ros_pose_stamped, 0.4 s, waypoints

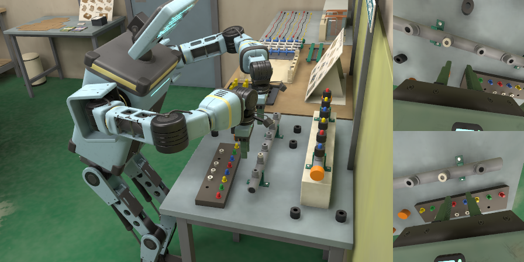R 514 -112 121, 1 0 -100, 5 -100 0, 34. L 522 130 125, 1 0 -100, 5 -100 0, 34. Base. Camera 773 -1207 855, -32 81 -49, 94 33 -8
right_pose: {position: {x: 0.5138, y: -0.1117, z: 0.1207}, orientation: {x: 1.000, y: 0.024, z: 0.004, w: 0.002}}
right_gripper: {position: 0.0342}
left_pose: {position: {x: 0.5221, y: 0.1303, z: 0.1246}, orientation: {x: -1.000, y: -0.026, z: -0.003, w: 0.002}}
left_gripper: {position: 0.0342}
base: {forward: 0.0000, left: 0.0000, turn_left: 0.000}

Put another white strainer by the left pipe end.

right_pose: {position: {x: 0.4093, y: -0.1669, z: 0.0701}, orientation: {x: 1.000, y: 0.023, z: 0.001, w: 0.002}}
left_pose: {position: {x: 0.4218, y: 0.0365, z: 0.0843}, orientation: {x: -1.000, y: -0.026, z: -0.001, w: 0.002}}
